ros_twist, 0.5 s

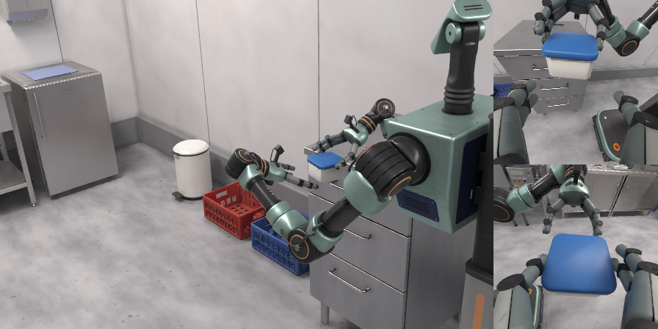R 503 -44 127, 19 85 -50, 98 -15 11, 95, tips 0 -50 148, 12 67 147, -12 59 148. L 517 70 89, -16 -88 -44, -99 17 1, 116, tips 0 67 146, 12 -66 147, -12 -66 147. Camera -590 1101 809, 74 -55 -40, -62 -79 -6

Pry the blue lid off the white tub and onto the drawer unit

right_twist: {linear: {x: -0.010, y: 0.019, z: 0.001}, angular: {x: -0.01, y: 0.00, z: 0.05}}
right_gripper: {position: 0.080}
right_thumb: {thumb_x: 0.000, thumb_y: 0.000, thumb_z: 0.000}
right_index: {index_x: 0.000, index_y: 0.000, index_z: 0.000}
right_middle: {middle_x: 0.000, middle_y: 0.000, middle_z: 0.000}
left_twist: {linear: {x: 0.000, y: 0.000, z: 0.000}, angular: {x: 0.00, y: 0.00, z: 0.00}}
left_gripper: {position: 0.117}
left_thumb: {thumb_x: 0.000, thumb_y: 0.000, thumb_z: 0.000}
left_index: {index_x: 0.000, index_y: 0.000, index_z: 0.000}
left_middle: {middle_x: 0.000, middle_y: 0.000, middle_z: 0.000}
